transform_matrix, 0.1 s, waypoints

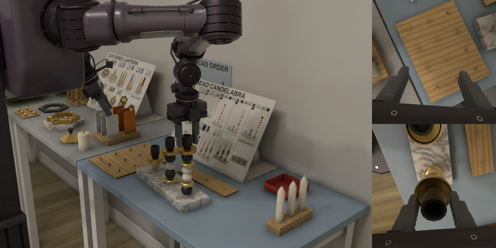R 404 -190 206, 0 -1 -100, 98 -19 0, 42. L 393 247 198, 38 -23 -90, -51 -86 0, 70. Base. Camera -393 -1138 709, 60 72 -34, 77 -64 0
right matrix: 0.187 0.982 0.003 0.404 0.982 -0.187 -0.005 -0.190 -0.004 0.004 -1.000 0.206; gripper: 0.042
left matrix: 0.772 -0.508 0.382 0.393 -0.454 -0.861 -0.229 0.247 0.445 0.003 -0.896 0.198; gripper: 0.070
base: 0.000 0.000 0.000

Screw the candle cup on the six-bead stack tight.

right matrix: -0.072 0.997 0.003 0.403 0.997 0.072 -0.005 -0.191 -0.005 0.003 -1.000 0.206
left matrix: 0.772 -0.508 0.382 0.393 -0.454 -0.861 -0.228 0.246 0.445 0.003 -0.896 0.198
base: 0.001 0.000 0.000
